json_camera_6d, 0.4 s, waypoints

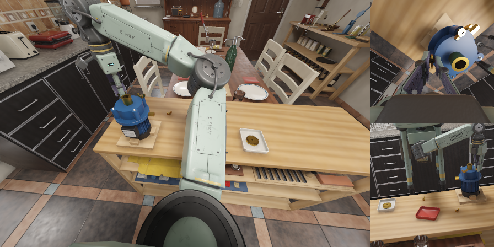R -256 -125 494, 0 68 73, 60 58 -55, 11. Base. Head 5 47. Camera 489, 0 -68 -73
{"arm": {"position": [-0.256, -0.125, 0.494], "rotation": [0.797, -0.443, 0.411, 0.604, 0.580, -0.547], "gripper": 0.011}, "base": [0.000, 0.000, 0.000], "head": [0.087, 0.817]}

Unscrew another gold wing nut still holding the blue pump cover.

{"arm": {"position": [-0.257, -0.126, 0.495], "rotation": [0.769, -0.468, 0.435, 0.639, 0.560, -0.528], "gripper": 0.036}, "base": [0.000, 0.000, 0.000], "head": [0.088, 0.817]}
